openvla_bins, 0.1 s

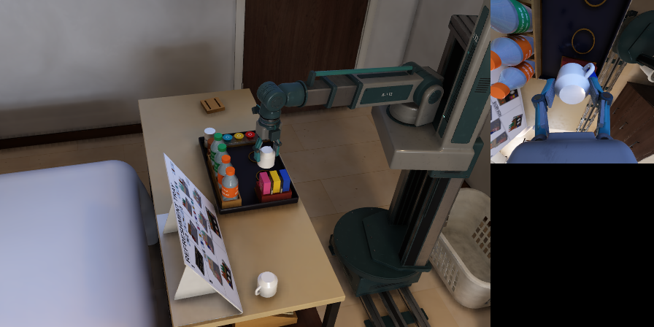R 71 -31 1655, -4 76 65, 89 -28 37, 57. Base. Camera 1225, 4 -75 -66

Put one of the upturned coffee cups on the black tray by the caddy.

128 127 135 129 117 119 137 128 128 128
